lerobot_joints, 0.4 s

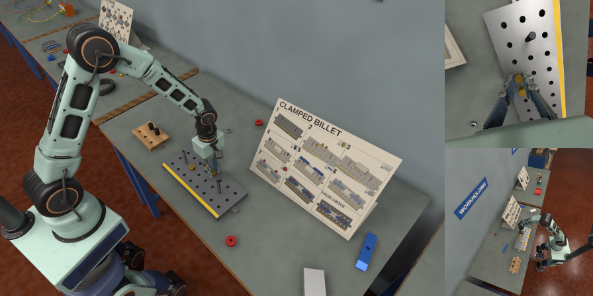R joints 9 34 -14 113 14 34 -109, 448 -158 48, 0 0 -100, -97 23 0, 20. Torso joints 407. Base. Camera -47 -609 869, 54 43 -73, 56 -82 -7
{"j1.pos": 9.2, "j2.pos": 34.3, "j3.pos": -14.1, "j4.pos": 113.5, "j5.pos": 14.4, "j6.pos": 33.9, "j7.pos": -109.4, "grip.pos": 15, "t1.pos": 406.7, "forward.pos": 0.0, "left.pos": 0.0, "turn_left.pos": 0.0}

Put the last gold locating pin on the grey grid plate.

{"j1.pos": 9.2, "j2.pos": 34.3, "j3.pos": -14.0, "j4.pos": 113.5, "j5.pos": 14.5, "j6.pos": 33.7, "j7.pos": -109.5, "grip.pos": 26, "t1.pos": 406.6, "forward.pos": 0.0, "left.pos": 0.0, "turn_left.pos": 0.0}
